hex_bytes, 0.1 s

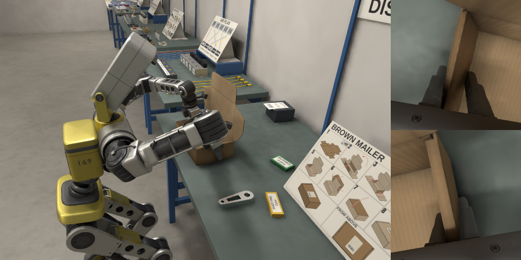R 108 701 1037, 34 93 14, 39 0 -92, 10. L 10 677 1257, 20 97 10, 38 1 -92, 27. Base. Camera 724, 1 48 87, 100 -1 0

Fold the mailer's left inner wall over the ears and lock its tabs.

800800800800800800EB68177E08417FE8A47FFD2D800800800
